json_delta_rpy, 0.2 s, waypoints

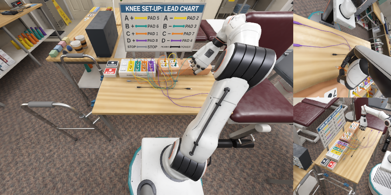R 614 -201 125, 42 2 -91, -69 65 -30, 0, tips 25 54 154, 26 79 156, 9 64 89, -15 61 79, -31 60 72. Base. Head 0 54. Camera 14 155 625, 58 0 -81, 0 -100 0

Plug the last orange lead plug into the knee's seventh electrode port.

{"arm": {"position": {"x": 10.2, "y": -4.1, "z": 14.2}, "rotation": {"roll": 5.7, "pitch": -5.7, "yaw": -4.3}, "thumb": {"thumb_x": 3.2, "thumb_y": 18.8, "thumb_z": -10.1}, "index": {"index_x": 4.0, "index_y": -17.8, "index_z": -10.2}, "middle": {"middle_x": 0.0, "middle_y": -0.7, "middle_z": 0.4}, "ring": {"ring_x": 0.4, "ring_y": -0.3, "ring_z": 0.1}, "little": {"little_x": 1.0, "little_y": -0.9, "little_z": 0.4}}}
